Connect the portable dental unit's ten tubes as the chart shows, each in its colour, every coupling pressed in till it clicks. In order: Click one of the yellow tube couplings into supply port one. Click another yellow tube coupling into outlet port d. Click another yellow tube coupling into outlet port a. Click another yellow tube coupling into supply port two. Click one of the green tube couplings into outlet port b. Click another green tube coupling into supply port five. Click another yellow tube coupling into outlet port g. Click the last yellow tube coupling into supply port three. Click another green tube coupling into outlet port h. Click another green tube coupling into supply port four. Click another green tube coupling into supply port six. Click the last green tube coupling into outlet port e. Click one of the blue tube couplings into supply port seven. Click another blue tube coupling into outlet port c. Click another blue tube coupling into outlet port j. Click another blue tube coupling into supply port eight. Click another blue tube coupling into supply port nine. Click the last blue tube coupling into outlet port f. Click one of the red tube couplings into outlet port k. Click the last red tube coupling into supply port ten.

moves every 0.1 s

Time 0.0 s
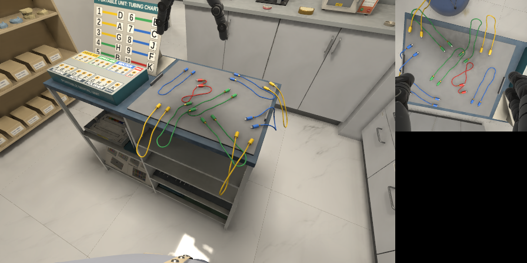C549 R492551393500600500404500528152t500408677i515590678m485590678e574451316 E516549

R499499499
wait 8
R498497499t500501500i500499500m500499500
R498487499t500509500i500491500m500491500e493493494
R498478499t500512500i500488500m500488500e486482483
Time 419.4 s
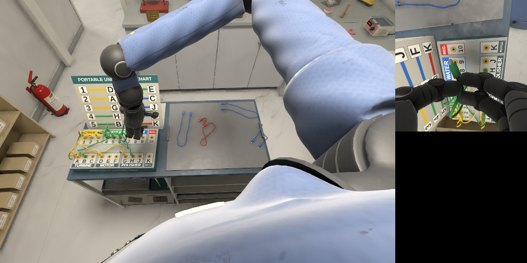C559 R431666359480597515486512402000t500489658i515507660m485504659e537557402 E475558

R458459495500506508500i500490495e482480499
R454463496499506508500i500491495e482486499
R451469496498506508500t500508495i500492496m500495497e480491498
R449473495499506508500t500505498i500495498m500498499
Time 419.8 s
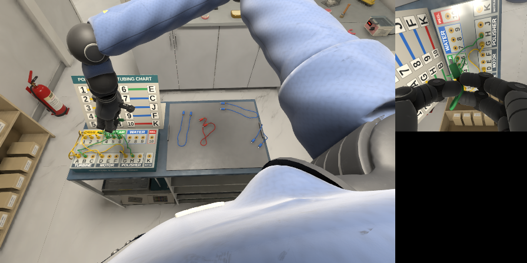C559 R410650358470594516475508403000t500489658i515507660m485504659e526549401 E475558

R446476495499506508500
R444479495498506508500t500506497i500494498m500497498
R444480496498506509500t500507495i500493496m500495497
R445480496499506509500t500509495i500492496e473502493
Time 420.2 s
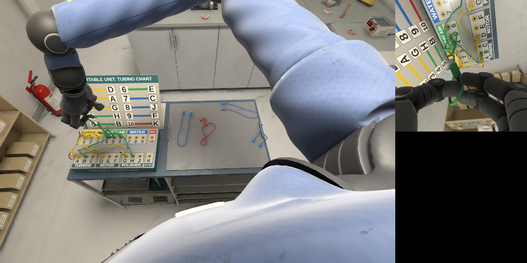C559 R386641356461591516466502406000t500489658i515507660m485504659e512549398 E475558

R445480495499506509500t500510494i500491495m500493496e471499492
R444481494499505509500t500511493i500490495m500493495
R444486494498505509500m500492495e474522491
R449493494498506509500t500511493i500489494e477525492
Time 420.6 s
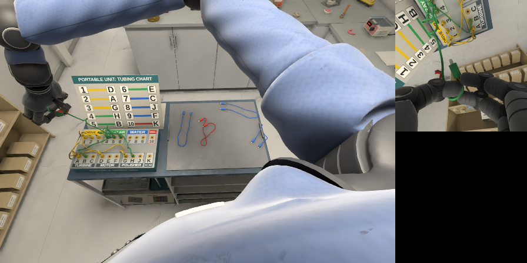C559 R361635354452586516458494409000t500490658i515507660m485504659e498551393 E475558

R473518491498506509500e495532498
R500540489498505510500
R522550490498505510500
R533550491497505509500
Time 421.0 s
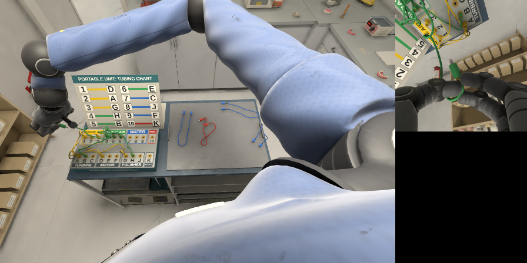C559 R362651350443580518452485414000t500490658i515507660m485504659e501567393 E475558

R537550491497504509500e554553506
R536551491497504509500e557552503
R533552491496505509500e558552499
R530552491496504509500e557551494
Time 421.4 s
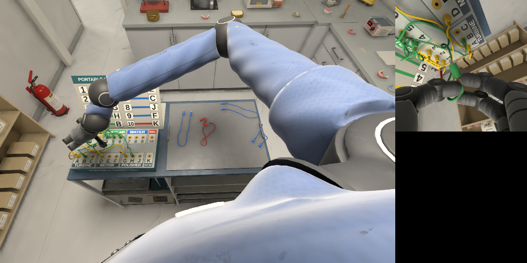C559 R376673347435574518448473419000t500490658i515507660m485504659e522589394 E475558

R526550493497504508500e552547491
R521548495497504508500e543540489
R513541496498502506500e530531490
R506532497499501504500e518522492
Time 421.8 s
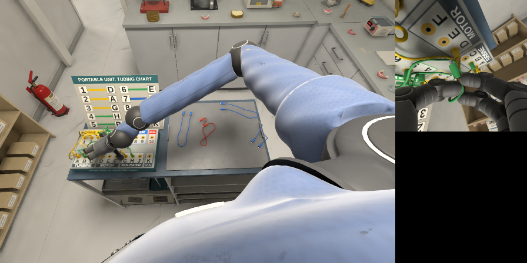C559 R383692346429568518447466422000t500490658i515507660m485504659e538606390 E475558

R502518499
R501506499500500501500
Rt500510494i500490495m500494496
Rt500506496i500493497m500497498
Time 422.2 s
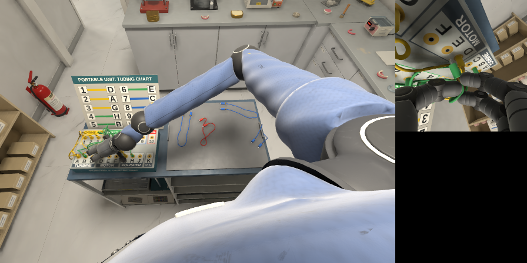C559 R384696346428567518447465423000t500490658i515507660m485504659e540609389 E475558

R500499498t500505498i500494498m500498499
hold
R500503498t500505497
R500507498m500497498
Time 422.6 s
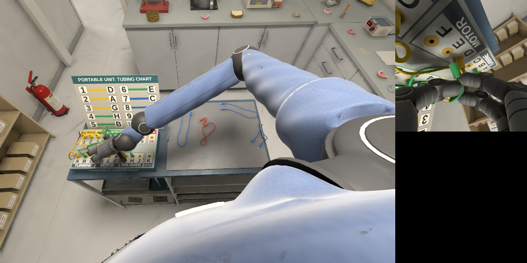C559 R384697346428567518447465423000t500490659i515507660m485504660e540610389 E475558

R500508498
R500507498
R500507498
R500506499
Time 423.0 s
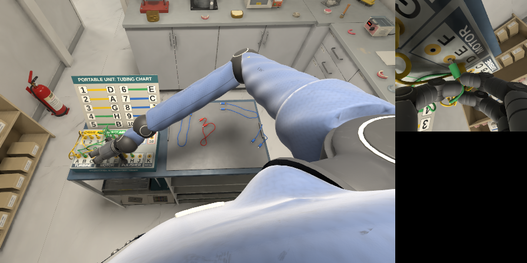C559 R384700346428567518447465423000t500490658i515507660m485504660e540612388 E475558

R500503499
R501502498t500506496m500496497
R503501498t500508496i500492496m500495497
R504501498t500509494i500491495m500494496
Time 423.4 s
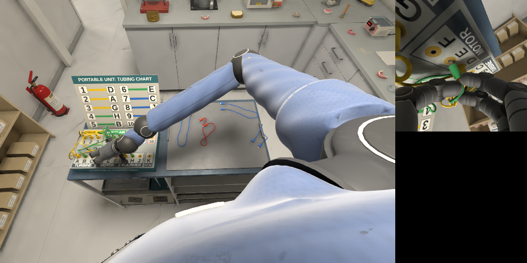C559 R384701346428567518447465423000t500490658i515508660m485504660e541613388 E475558

R505501498t500510494i500490495m500493496
R507501498t500511493i500489494m500492495
R507501499500500500500i500488494e507497502
R506501499
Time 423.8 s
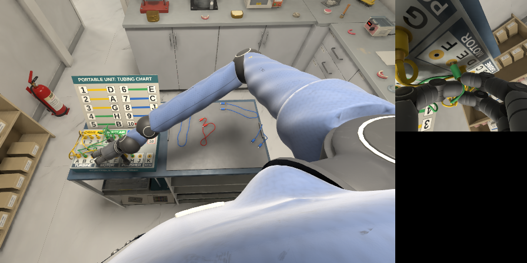C559 R386700345428567518448464423000t500491658i515509661m485504659e542612388 E475558

R505501499
hold
hold
hold
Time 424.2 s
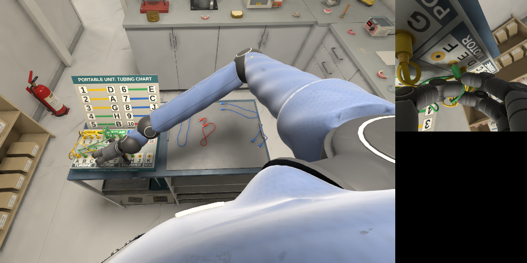C559 R387700345428567518448464423000t500491658i515509661m485504659e543612388 E475558

R502503502
R503505503
R503507502
R502508501
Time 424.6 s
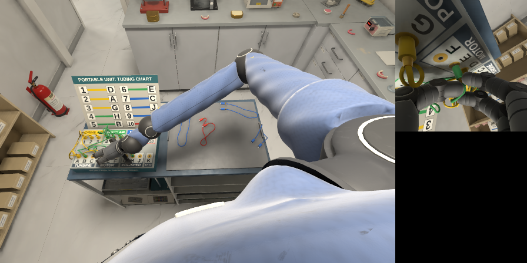C559 R387701346428567517448464423000t500492657i515510662m485503658e544612388 E475558

R501509501
R501510502
hold
hold
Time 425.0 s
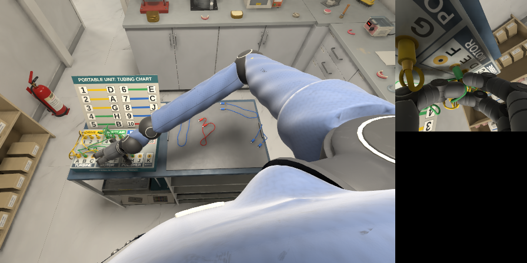C559 R387702346428567517448463423000t500494655i515511661m485503658e544613388 E475558

R501507504t500507496
R501507506
R501508506
hold
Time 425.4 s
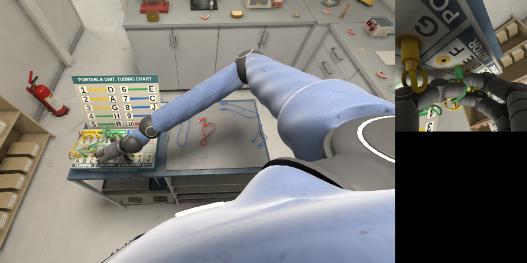C559 R387703347428567517448463423000t500494656i515512661m485503658e544613388 E475558

R501506502
R501507502
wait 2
R501504502t500505497i500486494m500496497
R501501502t500496500i500496497m500505500
R501499502t500486502i500507498m500515501
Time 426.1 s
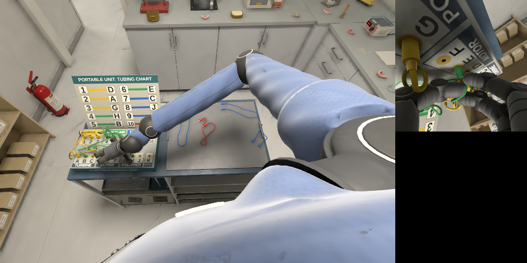C559 R388703347428567517447463423000t500493656i515512661m485503658e544613388 E475558

R501498502t500483504i500510499m500520502e501496502
R501496501t500485503i500511499m500517502e501496502
R501494499t500493501i500508500m500509501e502496502
R503492497i500503500e504496502
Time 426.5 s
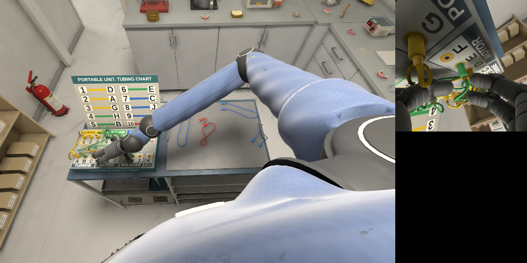C559 R389701347428567518447464423024t500476659i515523660m485522660e545611388 E475558

R506488496e507494503
R508485496i500499500e509492504
R509484497i500499500e510492504
R508486497i500499500e509493503
